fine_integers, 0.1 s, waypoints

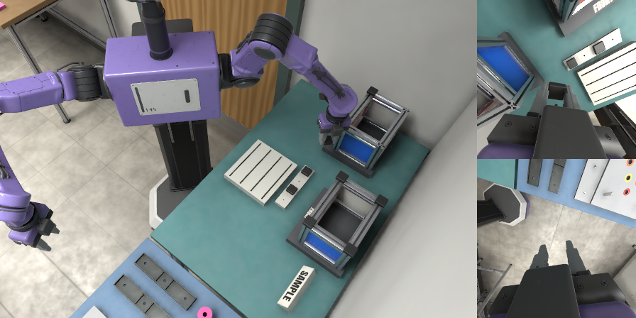R 531 -328 297, 0 0 -100, 95 -32 0, 38. L 233 523 187, 1 0 -100, 3 -100 0, 32. Base. Camera 937 111 1239, -53 8 -84, 13 99 1
53084,-32824,29706,25512,18328,84,3758,23317,52330,18655,31393,548,117,3178,0,0,0

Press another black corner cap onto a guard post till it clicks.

53042,-32889,29701,25527,18342,114,3758,20759,56152,22647,30698,6665,119,2184,-3,-2,-1
